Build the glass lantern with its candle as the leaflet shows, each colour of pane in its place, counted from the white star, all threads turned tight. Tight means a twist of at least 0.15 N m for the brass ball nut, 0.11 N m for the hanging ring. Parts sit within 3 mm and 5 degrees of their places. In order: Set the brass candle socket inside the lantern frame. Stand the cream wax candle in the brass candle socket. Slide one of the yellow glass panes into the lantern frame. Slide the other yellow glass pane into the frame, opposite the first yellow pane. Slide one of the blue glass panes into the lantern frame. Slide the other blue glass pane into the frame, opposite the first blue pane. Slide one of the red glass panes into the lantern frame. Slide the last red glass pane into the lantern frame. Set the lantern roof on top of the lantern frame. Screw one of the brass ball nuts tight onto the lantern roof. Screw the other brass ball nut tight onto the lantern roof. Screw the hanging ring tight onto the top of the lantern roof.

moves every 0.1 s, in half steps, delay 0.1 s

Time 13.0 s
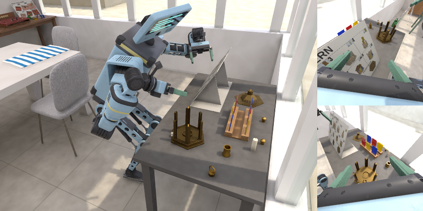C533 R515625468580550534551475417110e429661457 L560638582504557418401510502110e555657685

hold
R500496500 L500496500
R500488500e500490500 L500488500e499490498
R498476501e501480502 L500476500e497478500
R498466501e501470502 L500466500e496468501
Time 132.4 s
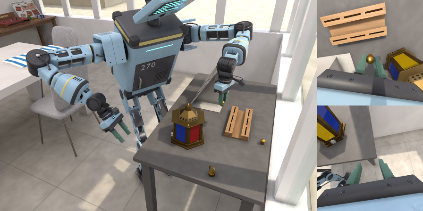C533 R453678456554581478462500408050e361593490 L569663503500600501430501428022e609589564

L391468491500468500500
L391468491500468500500
L391470491500468500500
L396472490500468500500e443474441
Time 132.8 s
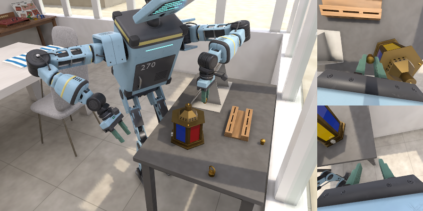C533 R453678456554581478462500408050e361593490 L546656501500600501449501414022e599585551

L420488492500476500500e452482454
L448504496500484503500e467494470
L475508499500492503500e488504487
hold
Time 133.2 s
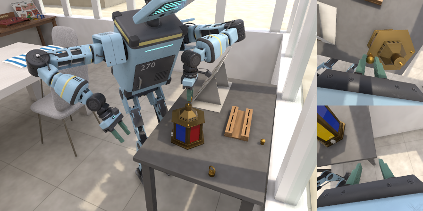C533 R453678456554581478462500408050e361593490 L530655500500600501463501407022e591582543

hold
hold
L501514499
L500524497499500499500
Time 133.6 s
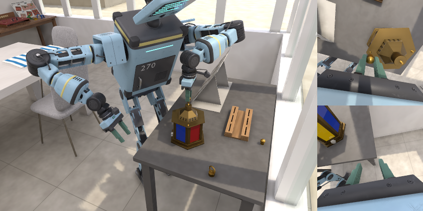C533 R453678456554581478462500408050e361593490 L530655500500600501463501407022e592583543

L499526499
L499522501
L501522501
L500518500
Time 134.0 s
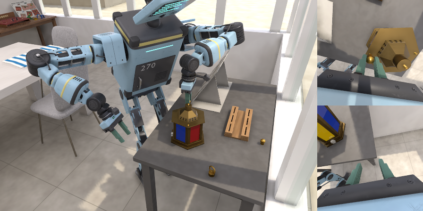C533 R453678456554581478462500408050e361593490 L530661500500600500464501407022e591586542

L500510500
L500504500499500501500
hold
hold
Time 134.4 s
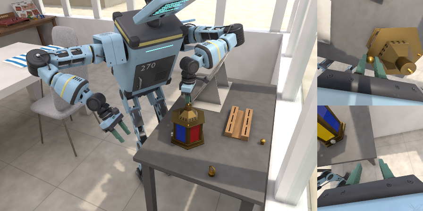C533 R453678456554581478462500408050e361593490 L530663500500600500463500407022e592587542

L500500497500544500500
L500500497500590500500
L501502499500608500500e500506500
L501502499500608500500
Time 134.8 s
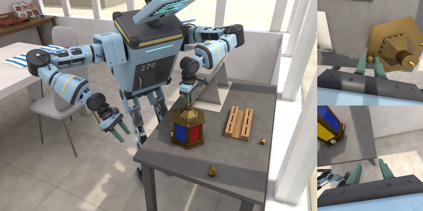C533 R453678456554581478462500408050e361593490 L530663500500600500429500430022e592588542

L501504499500608497500
L500504497500608497500
L500504497500608500500
L500504497500608500500e499502499
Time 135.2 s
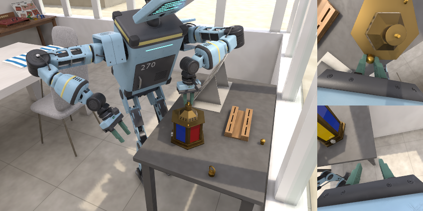C533 R453678456554581478462500408050e361593490 L530663500500600501400500502022e592590542

L500504497499608499500
L500504497499610499500
L500504497500610500500
L500504497500608500500
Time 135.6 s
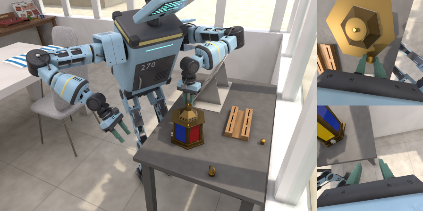C533 R453678456554581478462500408050e361593490 L530663500500600500432500574022e593591542

L500504497499608499500
L500504497500608497500e499502499
L500504497500608497500
L500504497500608500500
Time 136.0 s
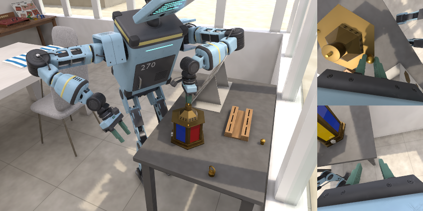C533 R453678456554581478462500408050e361593490 L530663500500600500496500600022e593592542

L500504497500608500500
L499504499500608500500e499500499
L501504499500610500500
L500504500499610499500
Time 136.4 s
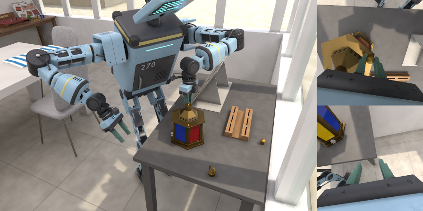C533 R453678456554581478462500408050e361593490 L530663500499600500575500566022e593593543

L501504499500608497500
L501504499501608499500
L501504499501608499500e499502499
L501504499499608499500
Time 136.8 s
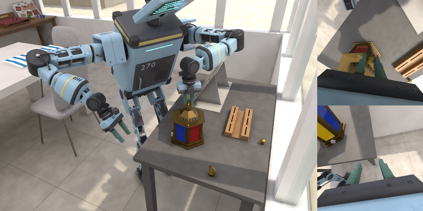C533 R453678456554581478462500408050e361593490 L530663500499600500600501501022e593594543

L501504499499610499500
L501504499500602497500
L501504499500564497500
hold
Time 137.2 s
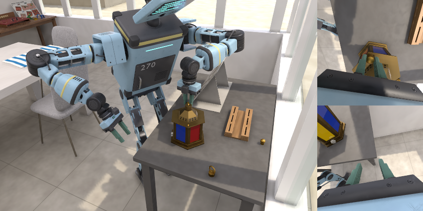C533 R453678456554581478462500408050e361593490 L530663500499600500567501426022e593595543

hold
hold
L500500500500500500500
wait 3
L500500500500500500510
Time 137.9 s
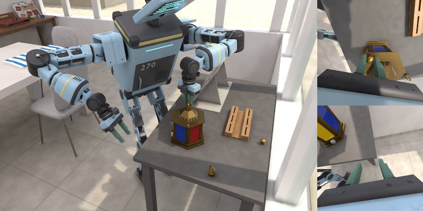C533 R453678456554581478462500408050e361593490 L530663500499600500564501423022e593595543

L500500500500500500507
hold
hold
L500502500500482500500
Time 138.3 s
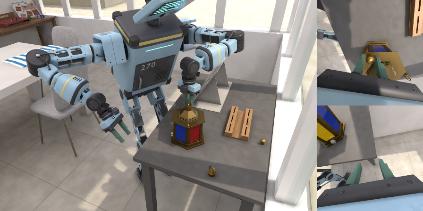C533 R453678456554581478462500408050e361593490 L530663500499600500564501423029e593595543

L501502499500440500500
L501504499500404500500
L500502500500388500500
L500500500500386500500e500496500
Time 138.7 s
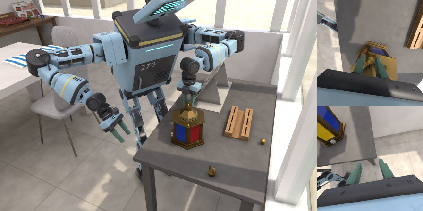C533 R453678456554581478462500408050e361593490 L530663500500600500593500463029e593595542

L500500500499386501500
L500500500499388501500e501494501
L500500500499388501500
L500500500501386501500
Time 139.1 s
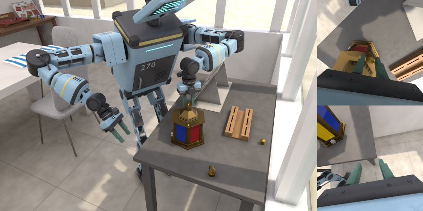C533 R453678456554581478462500408050e361593490 L530663500500600500590500544029e593594542

L499500501501386501500e500496500
L500500500500388500500
L500500500499388501500
L500500500499386501500e501496501
